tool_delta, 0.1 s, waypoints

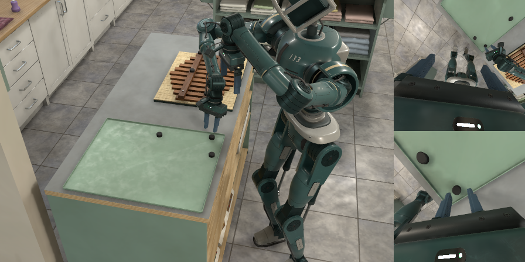R 43 1238 1550, -11 98 -16, -82 0 57, 37. L 102 850 1316, 0 100 0, -31 0 95, 110. Base. Camera 1297, -1 63 78, 100 1 0

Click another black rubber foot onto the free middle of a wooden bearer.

R502498500 B500500500
